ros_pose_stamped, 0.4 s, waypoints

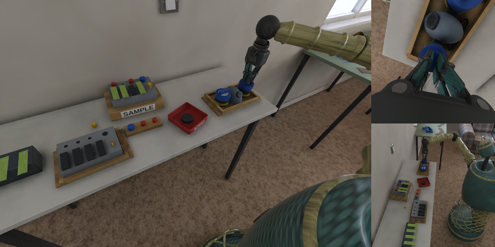R 679 -366 103, 1 1 -100, 98 17 1, 11. Base. Camera 189 288 568, 58 -37 -73, -49 -87 5
pose: {position: {x: 0.6787, y: -0.3660, z: 0.1030}, orientation: {x: 0.642, y: 0.766, z: 0.007, w: 0.001}}
gripper: {position: 0.0113}
base: {forward: 0.0000, left: 0.0000, turn_left: 0.000}

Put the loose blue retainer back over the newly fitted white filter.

pose: {position: {x: 0.6790, y: -0.3661, z: 0.0968}, orientation: {x: 0.642, y: 0.766, z: 0.007, w: 0.002}}
gripper: {position: 0.0002}
